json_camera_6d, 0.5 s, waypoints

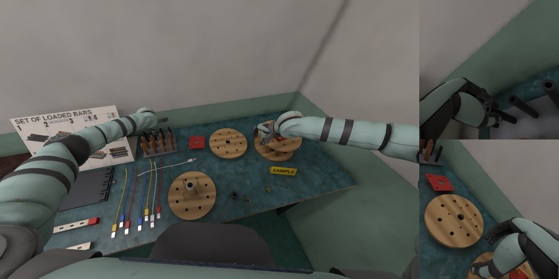R 225 -1 644, 0 65 76, -29 -73 62, 42, tips 13 12 105, 20 66 105, 6 67 106. L -323 -44 795, 0 65 76, 62 60 -50, 7, tips 13 -28 105, 20 -48 106, 6 -49 106. Base. Head 3 49. Camera 663, 0 -65 -76
{"right": {"position": [0.225, -0.001, 0.644], "rotation": [-0.958, 0.221, -0.184, -0.288, -0.729, 0.621], "gripper": 0.042, "thumb": [0.013, 0.012, 0.105], "index": [0.020, 0.066, 0.105], "middle": [0.006, 0.067, 0.106]}, "left": {"position": [-0.323, -0.044, 0.795], "rotation": [0.782, -0.474, 0.404, 0.623, 0.599, -0.503], "gripper": 0.007, "thumb": [0.013, -0.028, 0.105], "index": [0.020, -0.048, 0.106], "middle": [0.006, -0.049, 0.106]}, "base": [0.000, 0.000, 0.000], "head": [0.052, 0.848]}

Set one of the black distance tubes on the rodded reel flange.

{"right": {"position": [0.225, -0.001, 0.644], "rotation": [-0.958, 0.222, -0.183, -0.287, -0.731, 0.619], "gripper": 0.043, "thumb": [0.013, 0.011, 0.105], "index": [0.020, 0.067, 0.105], "middle": [0.006, 0.067, 0.106]}, "left": {"position": [-0.323, -0.064, 0.772], "rotation": [0.782, -0.479, 0.399, 0.623, 0.596, -0.506], "gripper": 0.000, "thumb": [0.013, -0.039, 0.101], "index": [0.019, -0.045, 0.104], "middle": [0.005, -0.045, 0.104]}, "base": [0.000, 0.000, 0.000], "head": [0.051, 0.848]}
